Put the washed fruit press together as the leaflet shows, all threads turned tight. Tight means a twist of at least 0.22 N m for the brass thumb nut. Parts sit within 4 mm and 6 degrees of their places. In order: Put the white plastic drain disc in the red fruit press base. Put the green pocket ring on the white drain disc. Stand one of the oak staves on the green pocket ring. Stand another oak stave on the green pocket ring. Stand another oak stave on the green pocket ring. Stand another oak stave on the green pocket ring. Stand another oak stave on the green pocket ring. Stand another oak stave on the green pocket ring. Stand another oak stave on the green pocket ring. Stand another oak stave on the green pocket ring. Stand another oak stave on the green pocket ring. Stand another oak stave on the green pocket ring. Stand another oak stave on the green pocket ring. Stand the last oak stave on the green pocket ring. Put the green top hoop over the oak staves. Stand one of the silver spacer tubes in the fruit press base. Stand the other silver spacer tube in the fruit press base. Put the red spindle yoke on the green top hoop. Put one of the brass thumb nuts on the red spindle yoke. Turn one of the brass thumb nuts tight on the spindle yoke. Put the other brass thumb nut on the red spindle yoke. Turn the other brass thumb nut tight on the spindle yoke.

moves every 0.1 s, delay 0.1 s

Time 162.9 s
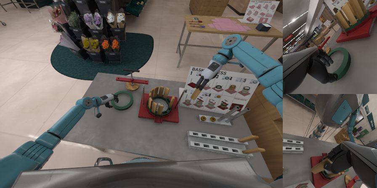C553 R577605348497600498416496446007t515535624i524557626m506557625e602555297 L450659351515597518438523425036t515478624i524428625m507428625e408599259 E497553

R455507525500511500500
R454516516501509500500
R456525508501508500500
R465534503501507500500
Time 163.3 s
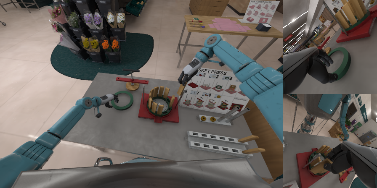C553 R558611356497600498409497458007t515535624i524557626m506557625e591559302 L450659351515597518438523425036t515478624i524428625m507428625e408599260 E497553

R474538502501506500500
R486534501t501514496i499491497
R494525500500502500500
R498513500
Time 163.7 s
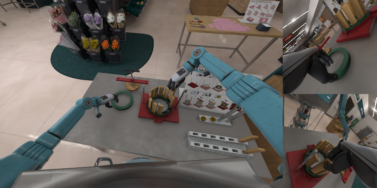C553 R551625356497600498407497464007t515534624i524556626m506557626e585565302 L450659351515597518438523425036t515478624i524428625m507428625e408599259 E497553

hold
hold
hold
R501500500501500500500
R500501499501499501500
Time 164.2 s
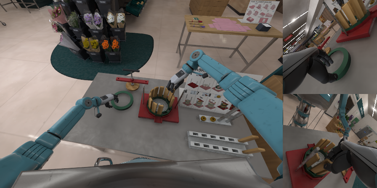C553 R550626356497600499407497464007t515534624i525556626m506557626e585566302 L450659351515597518438523425036t515478624i524428625m507428625e408599260 E497553

R500503498501499501500
R500504499
R500504500
R500505500
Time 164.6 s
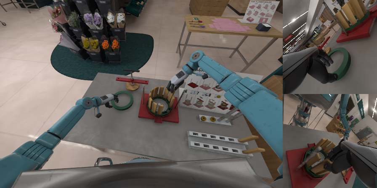C553 R550627356496600500407497463007t515534624i525556626m506557626e585567301 L450659351515597518438523425036t515478624i524428625m507428625e408599260 E497553

R500506500
R500506500
R500505500
R500505500
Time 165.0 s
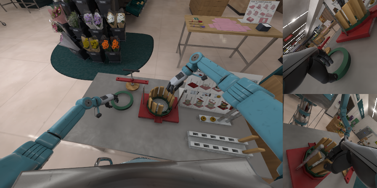C553 R550630356496600500407496463007t515534624i525556626m506557625e584567302 L450659351515597518438523425036t515478624i524428625m507428625e408599260 E497553

R500506500
R500506500
R500506500
R500506500
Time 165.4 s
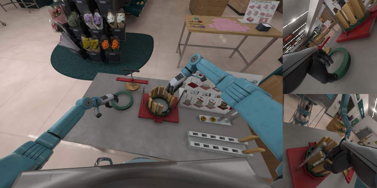C553 R550632356496600500407497463007t515534624i525556626m506557625e583568302 L450659351515597518438523425036t515478624i524428625m507428625e408599260 E497553

R500506500
R500506500
R500504500
R500502500
